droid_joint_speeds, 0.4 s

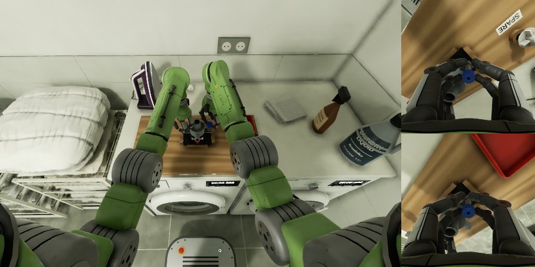R joints -15 25 54 24 133 130 -80, 613 -53 127, -1 0 -100, -67 -74 1, 4, tips 18 -12 143, 18 8 142, -18 19 146, -18 -19 146. L joints -13 12 71 22 47 -131 -72, 583 82 128, 1 0 -100, 67 74 1, 6, tips 18 13 144, 18 -9 142, -18 -18 146, -18 21 146. Torso joints 801. Base. Head 0 54. Camera 109 0 743, 58 0 -82, 0 -100 0

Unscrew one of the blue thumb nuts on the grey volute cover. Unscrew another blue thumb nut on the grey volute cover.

[0.00, 0.01, -0.01, -0.01, 0.01, -0.01, -0.08, 0.77, 0.000, -0.025, 0.007, 0.000, 0.031, 0.009, 0.000, 0.035, 0.009, 0.000, -0.034, 0.009, 0.00, 0.03, -0.01, -0.03, 0.01, -0.01, 0.06, 0.77, 0.000, 0.023, 0.007, 0.000, -0.031, 0.009, 0.000, -0.037, 0.010, 0.000, 0.033, 0.009, 0.000, 0.000, 0.000, 0.000, 0.00, 0.00]
